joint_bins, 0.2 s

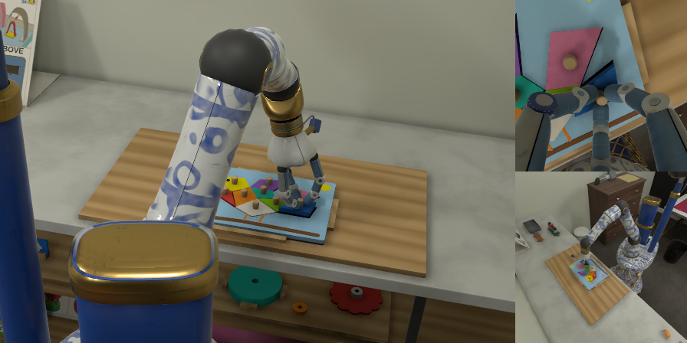R joints 48 22 25 104 -27 58 149, 430 -260 854, -8 -23 -97, -93 -34 15, 10, tips 0 -12 146, 11 6 146, -12 6 145. Torso joints 385. Base. Camera -717 -37 1643, 84 -10 -53, -8 -99 6

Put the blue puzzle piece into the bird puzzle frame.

127 129 127 129 127 125 129 0 128 128 128 128 128 128 128 128 128 128 128 128 128
